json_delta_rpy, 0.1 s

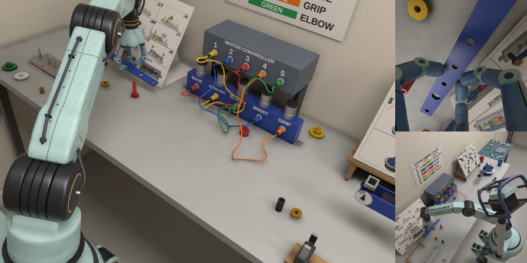R 534 359 64, 1 0 -100, 100 2 1, 15, tips 0 -32 134, 6 4 131, -5 4 132. Base. Camera -253 -500 729, 63 44 -64, 62 -78 8

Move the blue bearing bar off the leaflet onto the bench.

{"arm": {"position": {"x": -15.5, "y": -8.4, "z": 7.9}, "rotation": {"roll": 0.0, "pitch": 0.0, "yaw": 2.5}, "grip": 0.00}}
